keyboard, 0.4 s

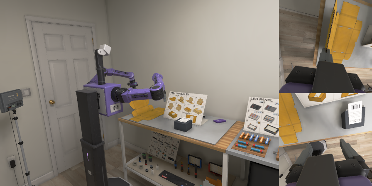R 167 384 1545, 9 99 11, 74 0 -68, 94. L -71 397 2043, 21 98 4, 72 -12 -68, 2. Base. Camera 655, -1 20 98, 100 6 0

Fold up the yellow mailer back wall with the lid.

L> a7 r57 w5 e5 x2
